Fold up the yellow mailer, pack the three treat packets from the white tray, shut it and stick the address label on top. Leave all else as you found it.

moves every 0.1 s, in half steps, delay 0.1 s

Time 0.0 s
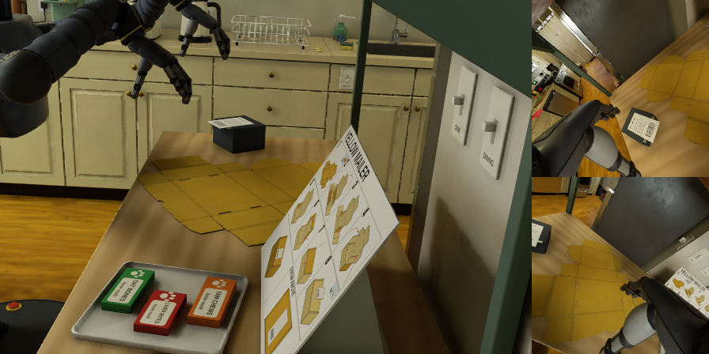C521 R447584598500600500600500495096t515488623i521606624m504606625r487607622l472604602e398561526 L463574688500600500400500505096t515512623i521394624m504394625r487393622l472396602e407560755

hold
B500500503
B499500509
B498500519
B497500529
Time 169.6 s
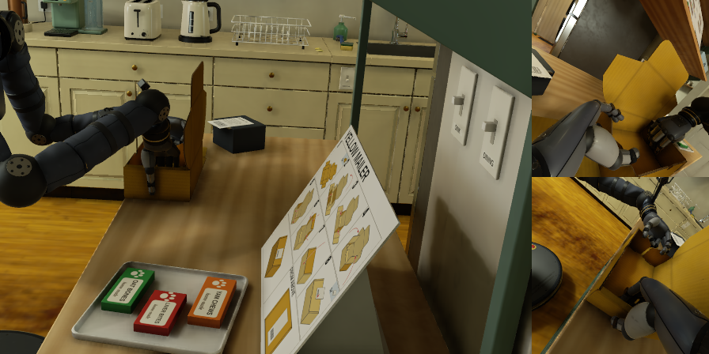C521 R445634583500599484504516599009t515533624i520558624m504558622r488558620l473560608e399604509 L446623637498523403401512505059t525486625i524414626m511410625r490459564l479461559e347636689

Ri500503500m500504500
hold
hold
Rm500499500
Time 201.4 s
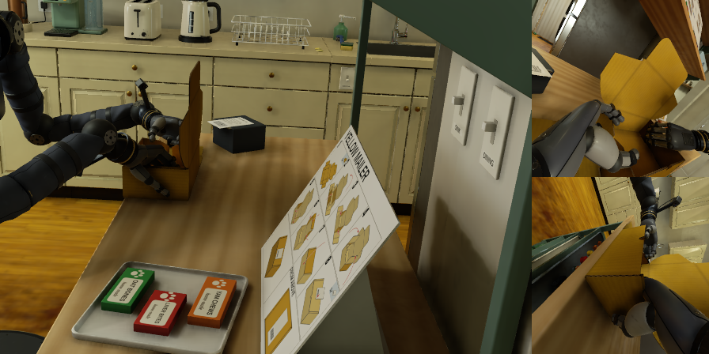C521 R452635583565576501505495600005t516538624i520557622m505558623r488559621l473563609e378616496 L445623637497523403401512505054t524487624i524418625m510418625r490459565l479460558e345636689

R501526504501496490500
R501534504499496488500
R501540504498494487500i500492497
R499548503498494487500
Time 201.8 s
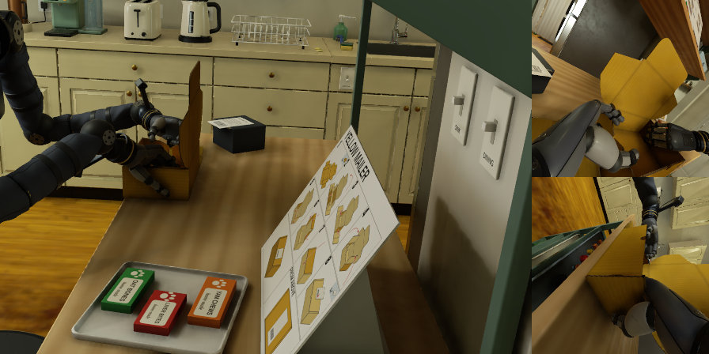C521 R452635583567575499505497600005t516538624i520557622m505558623r488559621l473563609e378617497 L444623637498523403401512505054t524487624i524418625m510418625r490459565l479460558e345636689

hold
hold
hold
L508506502500500500500
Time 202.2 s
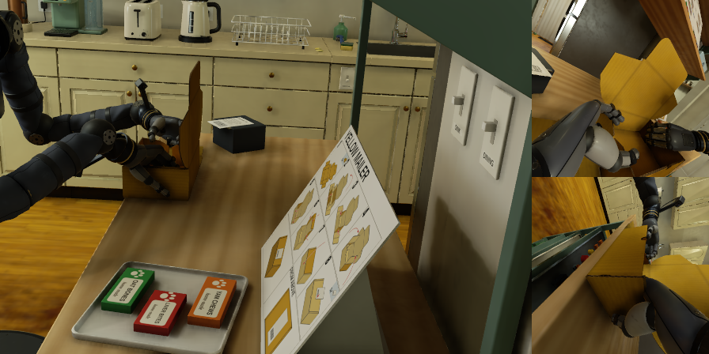C521 R452635584566575499505497600004t516538624i521557622m505558623r488559620l473563609e378617497 L444623637498523403401512505054t524487624i524418625m510418625r490459565l479460558e345636689

R502548503499494484500
L508508502499500503500
hold
L507504503500500500500
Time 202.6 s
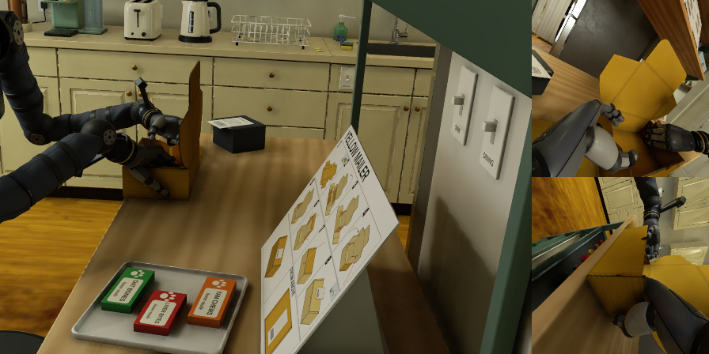C521 R452635584566575499504497600004t516538624i521556622m505558623r488559620l473563609e378617497 L445622637497523403401512505054t521487624i524418625m508418625r490459565l479460558e346636690

hold
R501548502
L507508500
L506504501
hold
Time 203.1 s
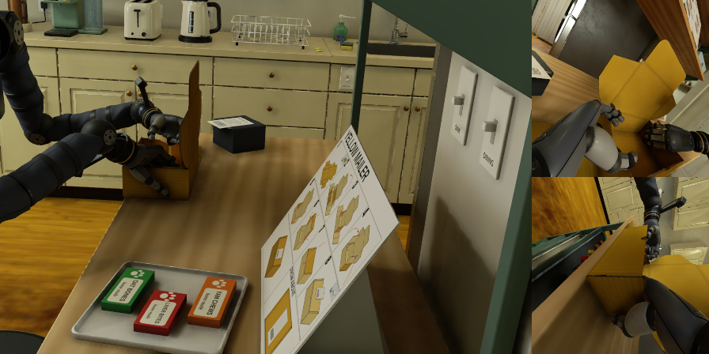C521 R452635584566575500504497600004t516538624i521557622m505558623r488559620l473563609e378616497 L444622637497523403401512505056t519489624i524418625m507418625r490459565l479460558e346636690

hold
hold
hold
R502536499501498487500t504533482i499494497
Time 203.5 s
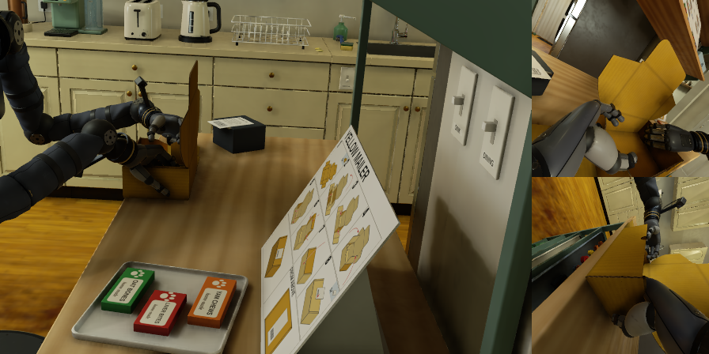C521 R452635584566575500503497600004t516538624i521557623m505558623r488559621l473563609e378616497 L444622637497523403401512505057t519490624i524418625m507418625r490459565l479460558e345636690

R502526499503498493500t503530485i499495498m500497499r500498500 Lt496500500i500498500m500498500r500500501l500500501
R504514499506498494500t503527487i500497498m500498499r500499500 Lt496502500i500497500m500497500
R504504499506498494500t503525488i500497499 L506506501t496502500i500497500m500497500
R504502499t503524489i500498499m500498499 L506518498501500502500
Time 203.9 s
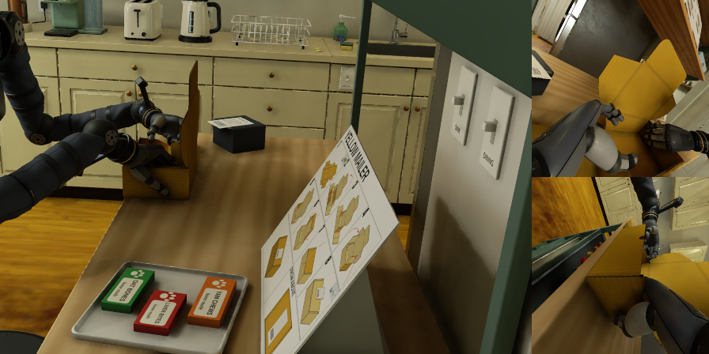C521 R452635584564577501504495600005t515539624i520558622m504559623r488560621l473563609e379616496 L445622637497523403401512505061t519491624i524416625m507416625r490459565l479460559e345636690

R503502501t503523490 L506530498501500504500t494501500
R500502500504496495500t501515494i500501500m500499500 L506528498t491500500
Rm500499500 Lt488500500m498499501
Rt501518493i500499500 Lt486500500
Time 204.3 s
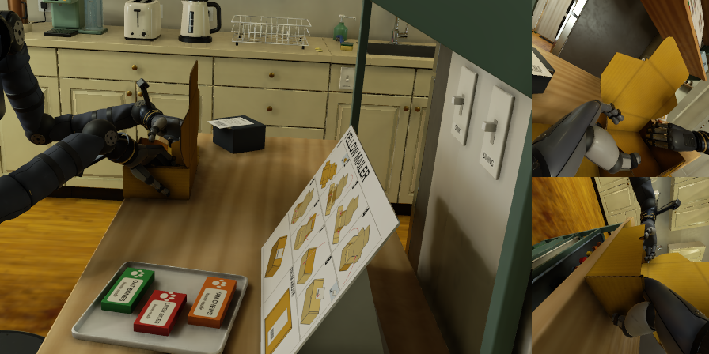C521 R452635584565576502503495600007t516538624i520559623m504560624r488561621l473563609e378616496 L445623637497523403401511505063t524493625i524415625m510415625r490459566l479460559e346636690

R503504501502498496500t501520492m500498499 Lt485499499m497498501
R503510501501498494500t501521491i500498499 Lt483499499m496498500
R501518502500496493500t501522491i500497499m500496499l499499500 Lt482499498m495499500
R500526500499496491500 Lt480499498m495499500
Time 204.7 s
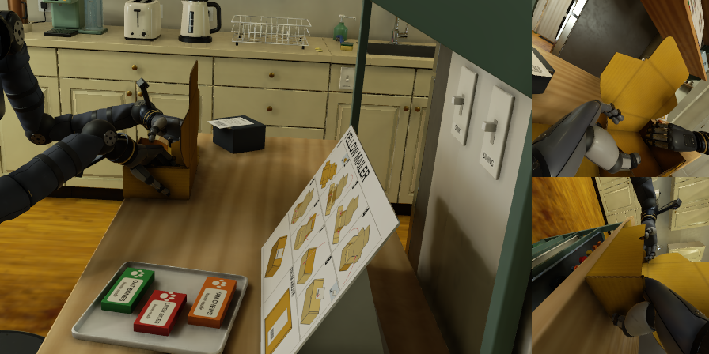C521 R452635584566575501504495600006t516538624i520559623m504560624r488560621l473563609e378616496 L445623637497523403401511505063t523492625i524415625m509414625r490459566l479460559e346636690

R500534500498498489500 Lt479499498m495499500
R500542500498498489500t502522491m500497499 Lt478500498m494499500
R500548500497496488500 Lt478500498
Lt477500498m494500500
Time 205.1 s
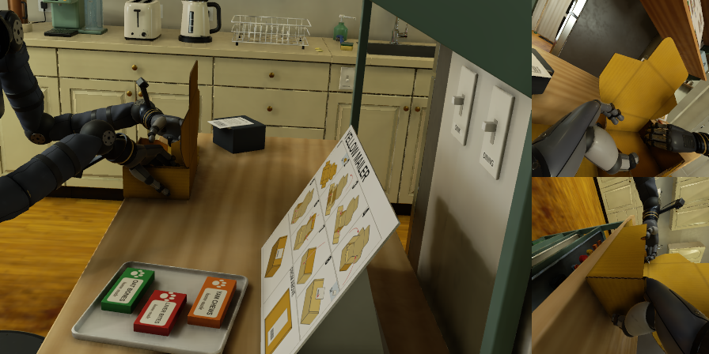C521 R452635584567574500504496600006t516538624i520558623m504559624r488560621l472562609e378617497 L445622637497523403401511505062t520491624i524415625m507414625r490459566l479460559e346636690

R501548497 Lt477500497
Lt477500497
Lt477500497m496500500
R502548499 L509530499t476500497
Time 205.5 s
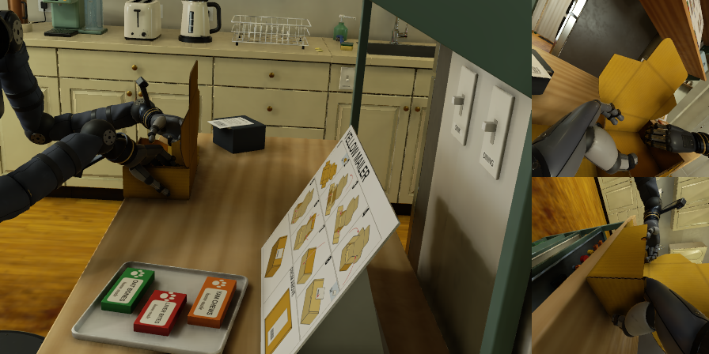C521 R452635584567575500504497600005t515538624i520558623m504559624r488560621l472562609e378617497 L445622637497523403401511505063t518492625i524415625m505414625r490459566l479460559e346636690

Lt476501496
Lm497501500
Rt502517494m500498500 Lt476500496
Rt501506498i500499500m500499500r500499500
Rt500499500i500501500m500501500r500501500l500501500 Lm498500500
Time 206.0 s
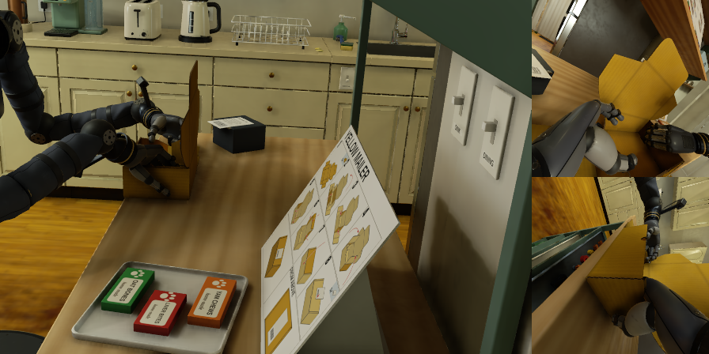C521 R452635584567575500504497600006t515538624i520558623m504559624r488560621l472562609e378617497 L445622637497523403401510505062t518492624i524415625m505414625r490459566l479460559e346635690

Rt500498500i500503500m500503500r500503500l500503500 Lt475500496
Rt501498499i500504500m500504499r500504500l500504500
Rt501498499i500505500m500505500r500505500l500505500 Lt475501496
Rt502492500i500508502m500506501r500506500l500507500
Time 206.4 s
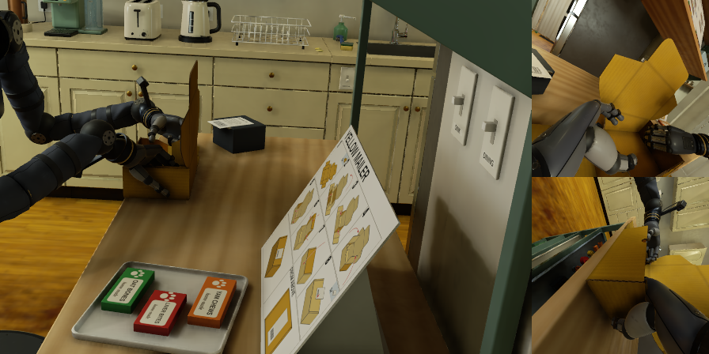C521 R451635585567574501503496600014t514533624i520561623m504562624r488563621l472565609e378617497 L445622637497523403401510505062t517492624i524415625m506414625r490459566l479460559e346635690

Rt501491500l500505500 Lt474501495
Ri500503502m500503501
Rt500498500 Lm498500499
Ri501500500m500501500
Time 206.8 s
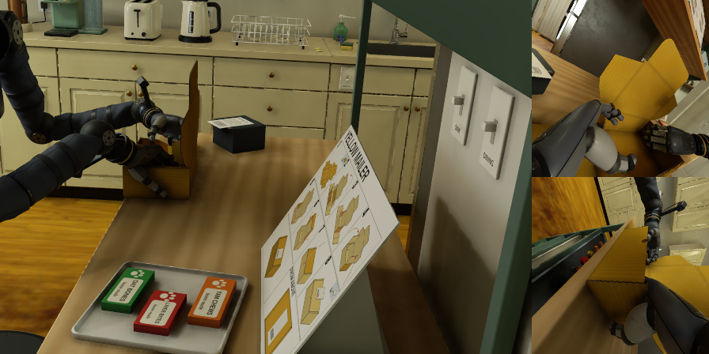C521 R451636585567574501503496600028t515525624i521567625m504568625r488568621l472571609e378617497 L445622637497523403401510505061t517491624i524415625m506415625r490459566l479460559e347635690

Lt474502496
Ri500501500
Lt474502496m499499501
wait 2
R508544490 Lm498499500
R508538490498498489500 Lm498499500
R508530490499498491500
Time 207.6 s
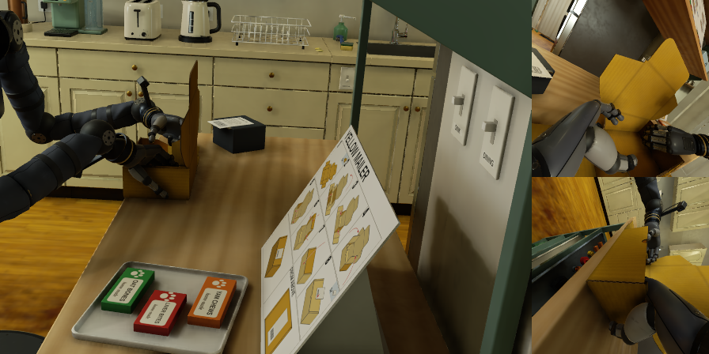C521 R451636585566575500503497600028t515525624i521568625m504568625r488568621l472571609e379617497 L445622637497523403401509505063t517493625i524415625m506414625r490459566l479460559e347635691

R508522490500500493500
R508514490498500494500
R509506492499498496500
R510500493501498497500
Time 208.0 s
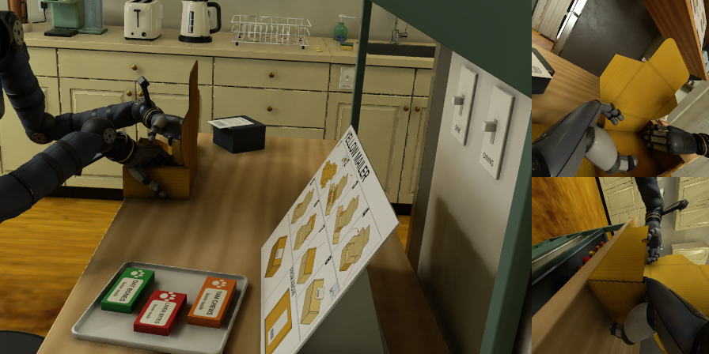C521 R451635585565576499504498600028t515525624i521568625m504568625r488568621l472571609e379616497 L445622637497523403401509505064t517493625i524415625m506414625r490459566l479460559e347635691

R508500494
hold
R507506500502498499500
R507506500 Lt474499495
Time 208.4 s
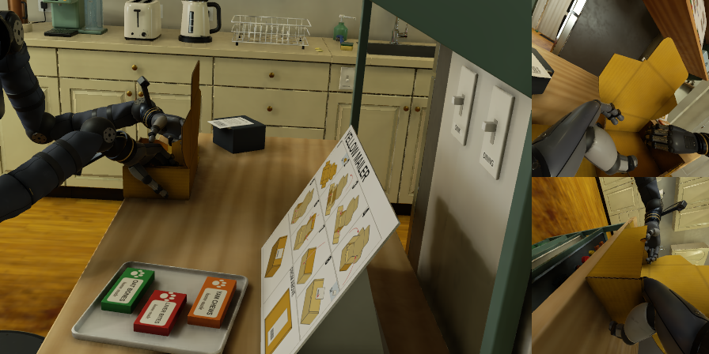C521 R451635584566575500503498600028t515525624i521568625m504568625r488568621l472571609e379616496 L445622637497523403401509505064t517494625i524415625m507414625r490459566l479460559e347635691

hold
hold
R506506501503494498500
R507508503504490495500
R507512503
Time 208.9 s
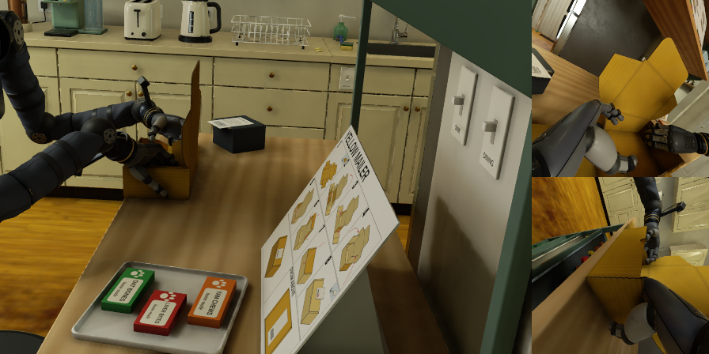C521 R451634584566575502501497600028t515525624i521568625m504568625r488568621l472571609e379615496 L445622637497523403401509505064t517493624i524415625m507414625r490459566l479460559e347635691

R506518501 Lt475499496
R504524499
R504530499499498498500
R506538498 Lm497500501
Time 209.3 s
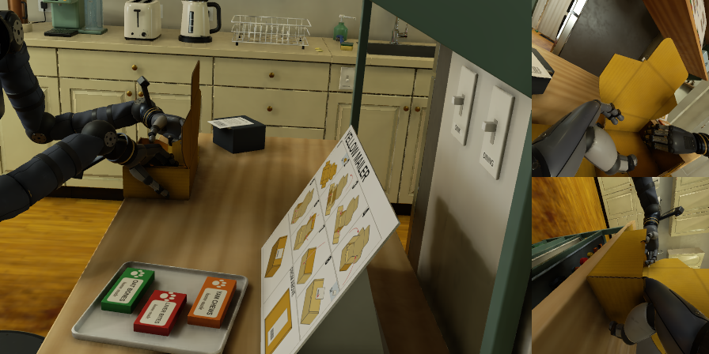C521 R451635585567574504499496600028t515525624i521568625m504568625r488568621l472571609e378615495 L445622637497523403401509505063t517492624i524415625m507413625r490459566l479460559e347635691

R507546496499498496500
hold
R506544494 Lm498502500
Lt474501496
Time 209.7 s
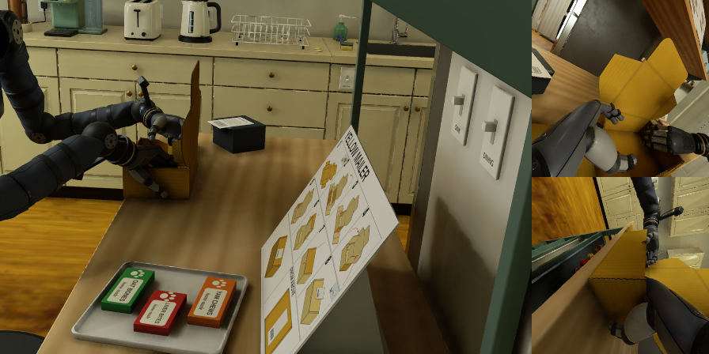C521 R451636585566575505499495600028t515525624i521568625m504568625r488568621l472571609e379615496 L445622637497523403401510505063t517492624i524415625m506412626r490459566l479460559e347635690

hold
Lm498502499
hold
R508538494
R508526494 Lt474501496m498502500
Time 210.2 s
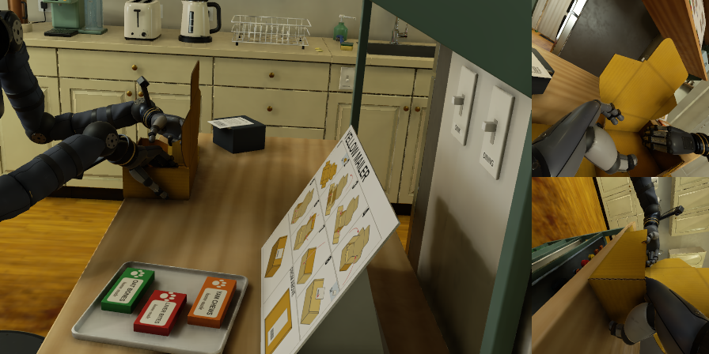C521 R451636585565576504499495600028t515525624i521568625m504568625r488568621l472571609e379615496 L445622637497523403401509505063t517492625i524415625m506414625r490459566l479460559e347635690

R508512494498498494500
R509496496501498497500
R508480497501498502500 Lt474500495
R503464498502498513500 Lt490498499i500501500m499501500
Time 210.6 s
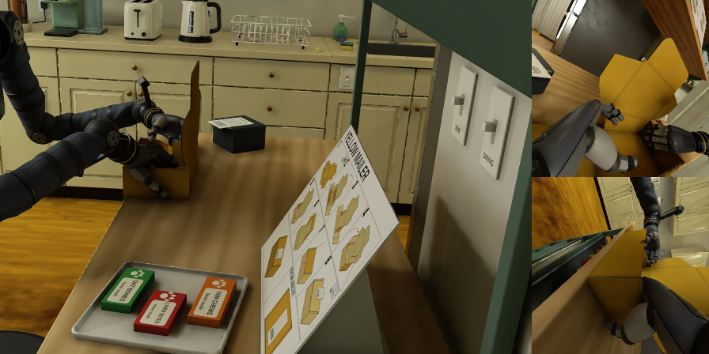C521 R451634584563577504498496600028t515525624i521568625m504568625r488568621l472571609e380614495 L445622637497523403401509505064t517494625i524415625m506415625r490459566l479460559e347635691

R498456501501498526500 Lt496492500i500504500m500503500r500500498l500500499
R495456503500498532500 Lt497488500i500506500m499505500r500500497l500500497
R493456504501498533500 Lt495491500i500503500m498503500l501500497
R492458503502498535500 Lt493495499i500499500m497501500r500500497
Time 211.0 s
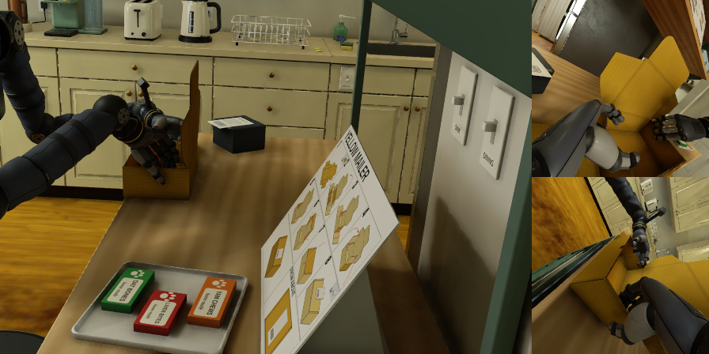C521 R448624584545589505498495600028t515525624i521568625m504568625r488568621l472571609e388607497 L445623637497523403401511505055t523488625i524419625m509417625r490459563l479460557e346636690

R491458504502498535500 Lt492499499m497500500r500500497l501499498
R491462504501500533500 Lt491501500i500497500m497499500
R491468504502504532500 Lt491502500r500499499l500500499
R489476502503512529500
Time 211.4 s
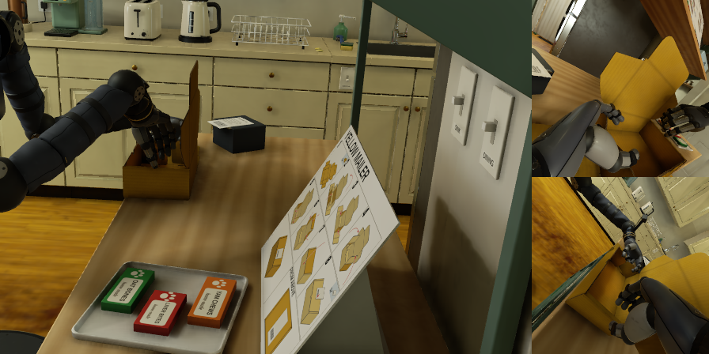C521 R444615585522597506500494600028t515525624i521568625m504568625r488568621l472571609e395601500 L446623637497523403401511505057t524488625i524416625m510416625r490459560l479460555e346636690

R488480501503520527500 Lt491502500i500499500r500500502l500501501
R490484499505522526500 Lm497499500l500500502
R492490498504520524500 Lt491502500i500499500r500500502l500500502
R497496499502514513500 Lr500500502l500500502
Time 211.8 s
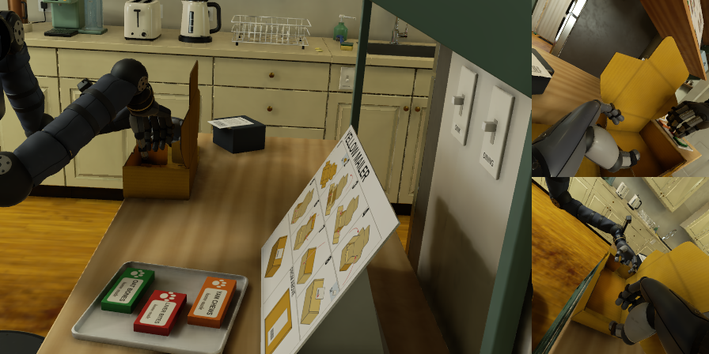C521 R441611585506600507514492599028t515525624i521568625m504568625r488568621l472571609e396600500 L446623637497523403401511505058t524488625i524416625m510416625r490459562l479460556e346636690

R503500501501506504500 Lt491503500
hold
hold
Lr500500501
Rt500496501i501505502m500503501 Ll500500501
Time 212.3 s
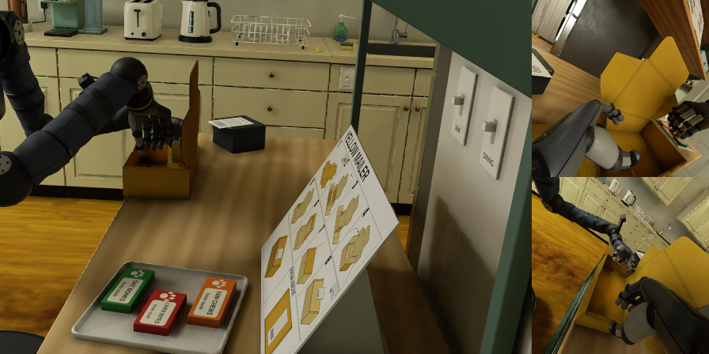C521 R440611585502600508519492598028t515525624i521568625m504568625r488568621l472571609e396600500 L446623637497523403401511505058t524489625i524415625m510416625r490459564l478460558e346636690

Rt500485502i501515503m500512502r500490495l502494498
Rt500472501i502528501m501525502r501475476l505477488
Rt500469498i502528498m502530500r502472455l507468469
Rt500477496i502520497m502526498r501483457l504477459
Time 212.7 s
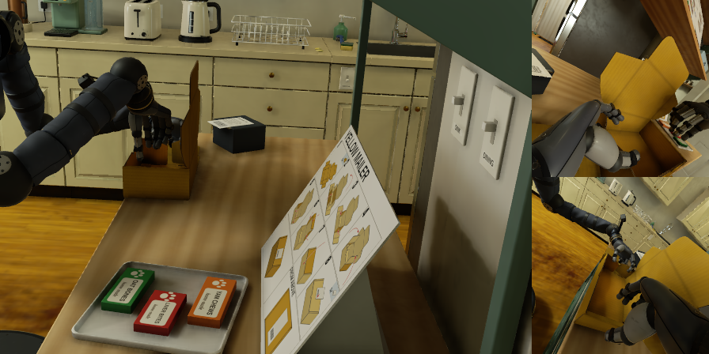C521 R440611585502600508519492598079t515500626i523595627m505591627r489543597l477548596e396600500 L446623637497523403401511505058t524489625i524415625m510416625r490459565l478460559e346636690

Rt500488497i501511497r501496473l502490466
Rl500499481
Rl500500493
Rr500500498l500501497
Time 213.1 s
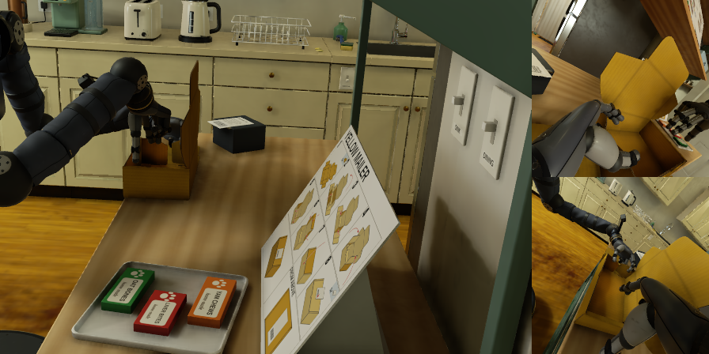C521 R440611585502600508519492598096t515488623i523602625m506606625r490539570l479538562e396600500 L446623637497523403401511505058t524489625i524415625m510416625r490459565l478460559e346636690

R504502502500502500500t500504501i500498500m500496500r500501496l500501498
R503502515501514502500t500512501i500490500m500488500
R504504528503528501500t500512501m500488500
R505504535502534499500t500513500m500488500
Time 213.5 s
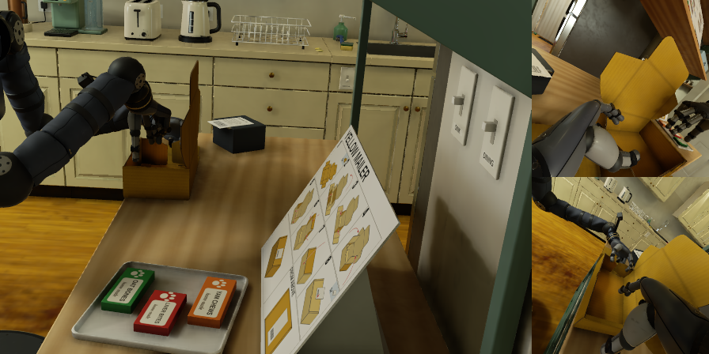C521 R440611587503600508529491595082t515498624i523593626m506596625r490540566l478539560e396601501 L446623637498523403401511505059t524489625i524415625m510416625r490459565l478460559e346636690

R506504537500534500500t500512500i501493499m500488500
R507502536502534499500t500513500i500489500m500488500
R508504533502534499500t500514500i500489500m500488500
R509508535499534503500t500512500i500489500m500488500
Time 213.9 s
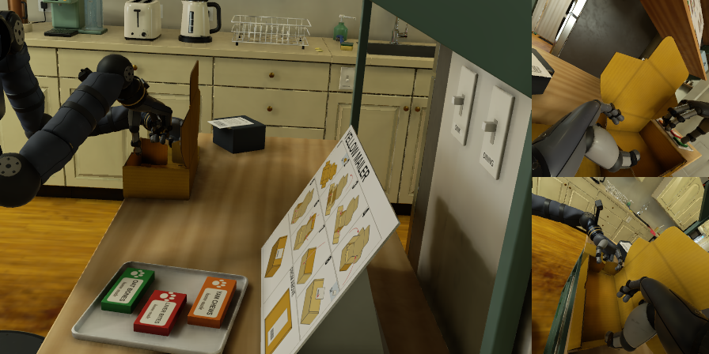C521 R441611595506600508553490584055t515513624i523582626m506582625r490540566l478539560e398602506 L446623637498523403401511505059t524489625i524415625m510416625r490459565l478460559e346636690

R512512535496532505500t500510500i500488500m500488500
R519526535491530508500t500498500i500499500m500499500
R522536533488528511500t501509499i500495499m500496499r500500499l501500499
R516526520490516507500t500501500i500496500m500497500r501500500l501500500
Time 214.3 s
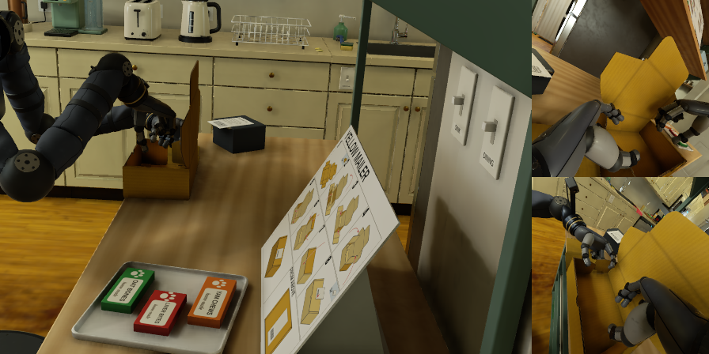C521 R443615601502600503570497572041t515519624i524575626m506574625r490540566l478539560e401603513 L446623637498523403401511505059t525489625i524415625m510416625r490459565l478460559e346636689

R509510506497506502500t500504500r500500501
Rt500505499i500497499m500497499r499500500
Rt501520495i499491498m500491497r499500497l500500498
R504502502t500503500i500497500m500498500r500500499l500500499
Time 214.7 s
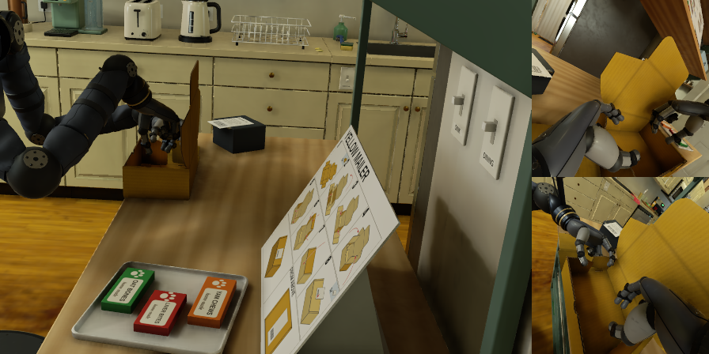C521 R444617603500600500573500568023t516529623i523568624m506567624r490540566l479539559e403603518 L446623637498523403401511505059t525489625i524415625m510416625r490459565l478460559e346636689

Rt500507498i500495499m500495499r500500498l500500498 L503518501
Rt499489503i501505501m500505502r500500502l500500502 L502506499
R503508501 L503492498
R501528504497500502500 L503480498
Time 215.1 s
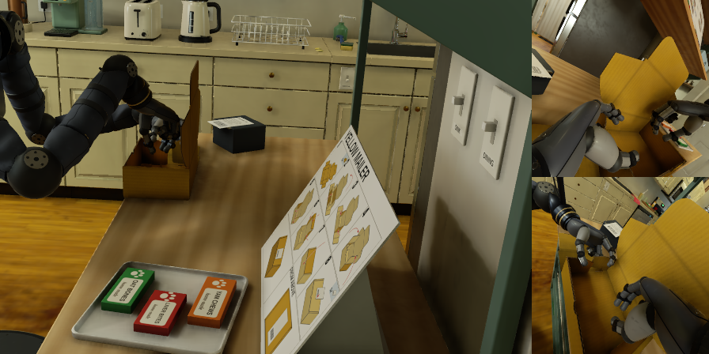C521 R444617603500600500573500568025t515528624i524568625m506568625r490540566l478539559e403603518 L446622637497523403401510505060t520490625i524415625m508416625r490459565l478460559e346636690

R497548507496502505500 L502470499
R494556506496504505500t500499500 L500464500t498501500i500499500m499499501r500500501l501500501
R495554503496506505500 L498466504
R498552501 L487476516501500502500m500499500
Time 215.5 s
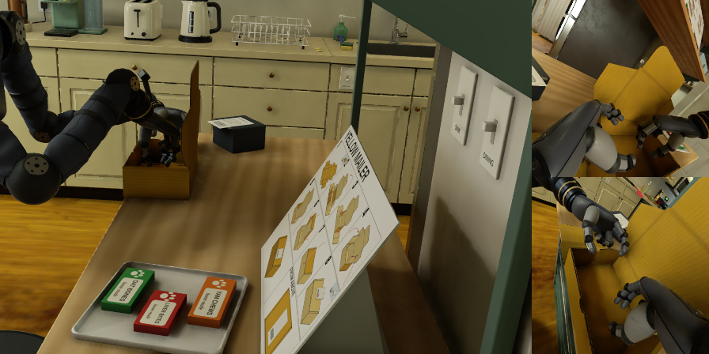C521 R444628604496600497575505566030t515525625i524569625m506569625r490540567l478539560e400607519 L446615637497523403401510505062t515492625i524415625m506414626r490459565l479461559e348634693

R500550500 L473486532504500502500
R500548500 L469492540504500502500
R498542501 L467492541504500502500
R500524500 L468492538504500502500
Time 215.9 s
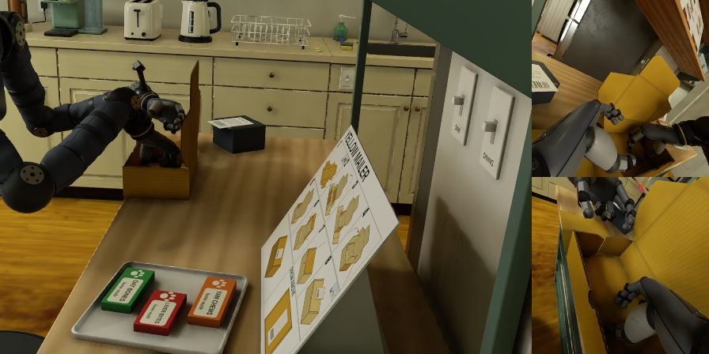C521 R444637605496600497575505566029t515524625i524568625m506568625r490540567l478539560e398611519 L440613644497525403400508505063t515492625i524414625m506414625r490459566l479461559e344632697

R497522495 L467496534506502501500
R492520484i500502501m501502501 L459504518508506497500
R487520470m501503501 L448512501508510494500
R483522461 L445518493509510492500
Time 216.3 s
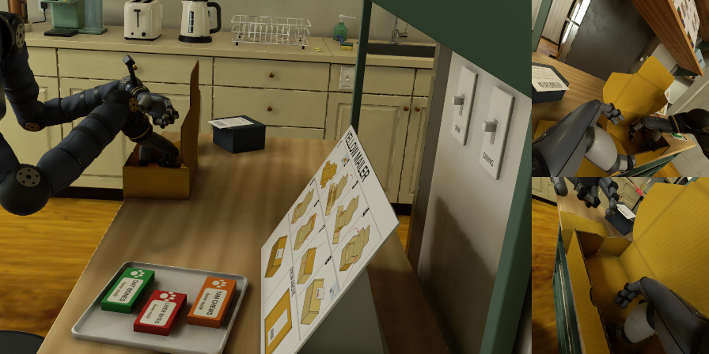C521 R443637603498600499575502566033t515525625i525574626m507570625r490540567l478539560e396612516 L430614650494531405401509509063t515492625i524414625m506414625r490459566l479461559e334629701

R483522456 L447522492511510491500
R485522460i499496501 L453526498509512492500
R487522463i499495501 L456532506507512493500
R487520463 L460538512507510493500
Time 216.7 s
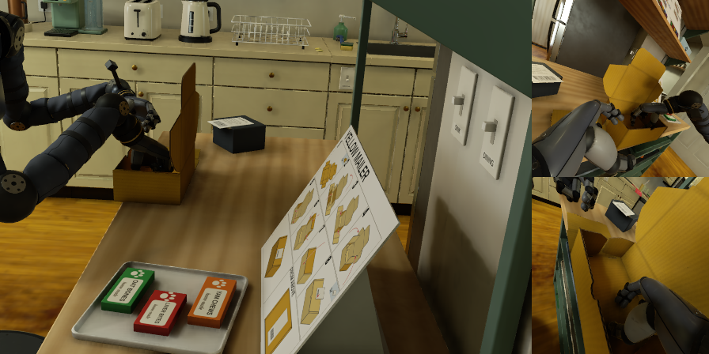C521 R440637596498600500575502566032t515524625i524571626m507570625r490540567l478539560e392612509 L418619649489538408403515518063t515492625i524414625m506414625r490459566l479461559e324629700

R485522460i499496500m499499500 L461542517506510491500
R484524458i498492499 L463546520504510492500
R484524458i497489498 L470546523506508494500
R489528469i497486497 L483530514502506496500
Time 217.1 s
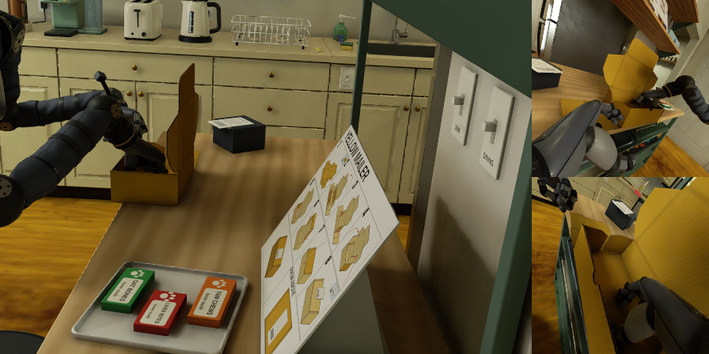C521 R437637590499600500575501566034t515524625i525577627m506570625r490540567l478539560e389612504 L410628654486542410405520524063t515492625i524414625m506414625r490459566l479461559e318629698

R494532484i497486497
R497534488i497484497
Ri497483497
Rt501504500i499493499m500499500r500500499l500500499
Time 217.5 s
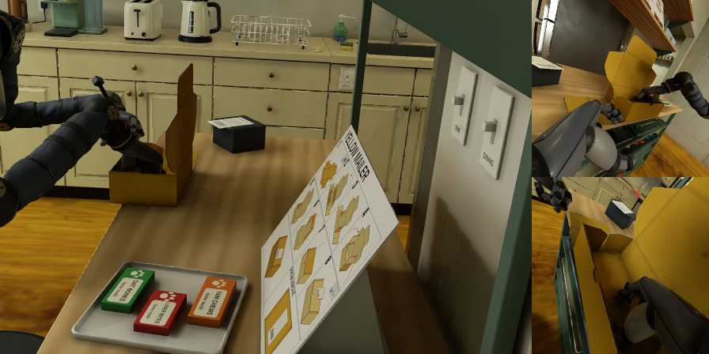C521 R437637589499600501575500566033t515524625i524575626m506569625r490540567l478539560e388612502 L408631655485542411406521526063t515492625i524414625m506414625r490459566l479461559e316629697

Rt501508498m500496499r500500497l501500498
R497532488t501510498m500495499l501500497
Rm500496499r500500497
Rt499494501m500503501r500500502l500500502
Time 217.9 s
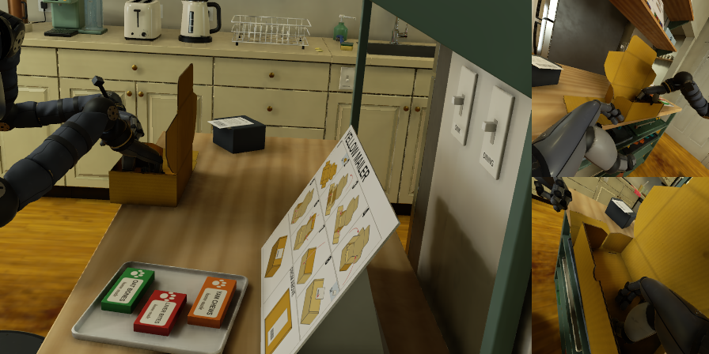C521 R437637589499600500575501566022t516533623i524574625m506565624r490540564l479539557e388612502 L408630655485543411406521526063t515492625i524414625m506414625r490459566l479461559e316629697

Ri499494501r500500502l500500502 L502498496
hold
Rt500495501i499493501m501503501
Ri499492500m501502500 L504500499
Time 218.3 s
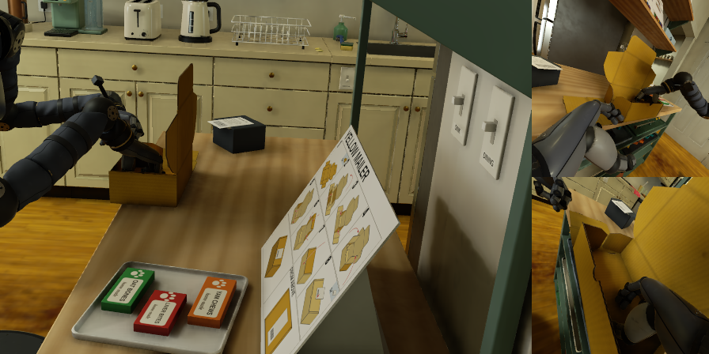C521 R437637589499600501575500566031t515525624i524573626m506569625r490540566l479539559e388612502 L408630654485543411406521526063t515492625i524414625m506414625r490459566l479461559e316629697

R504502499500500500500i499491499m501502500 L504502499
Rt500501500i499491499m500501500 L503502498
Rt500501500
Ri500502500m499499500
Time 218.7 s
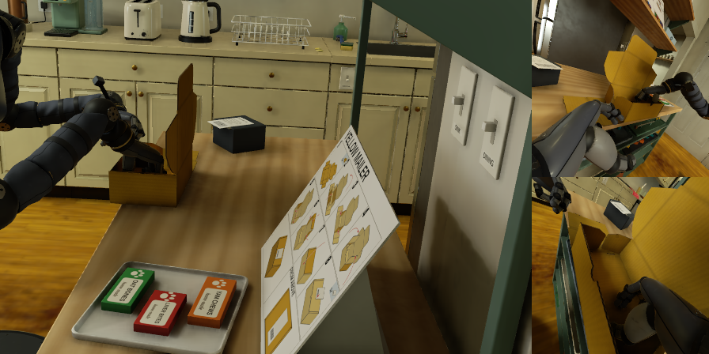C521 R437637588499600502575499566029t516524625i523565625m507570625r490540566l479539559e387612502 L409630654485543411406521526063t515492625i524414625m506414625r490459566l479461559e316629697

Ri500505500
R499506498497500502500m500499500
R493518493493500504500 L498500501
R489528491490502507500 L495500503
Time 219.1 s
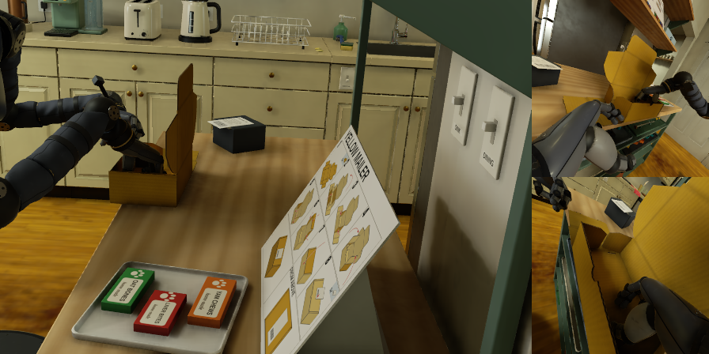C521 R437637588499600500575501566030t515525624i523569625m506570625r490540566l479539559e388612502 L408630654485543411406521526063t515492625i524414625m506414625r490459566l479461559e316629697

R489530491t499499500
Ri501499501
hold
Ri501498501m500498501
